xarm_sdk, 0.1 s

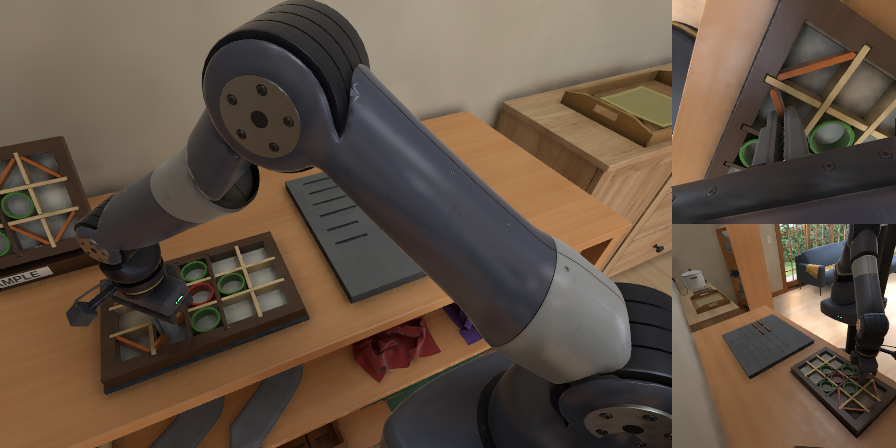R 441 408 42, 0 0 -100, 71 70 0, 5. Base. Camera 6 302 605, 67 -30 -68, -41 -91 0
arm.set_servo_cartesian([441.0, 407.9, 42.0, 180.0, 0.1, 134.8])
arm.set_gripper_position(38)
base.move(0.0, 0.0, 0.0)

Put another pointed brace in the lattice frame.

arm.set_servo_cartesian([440.5, 407.9, 36.1, 180.0, 0.1, 134.8])
arm.set_gripper_position(0)
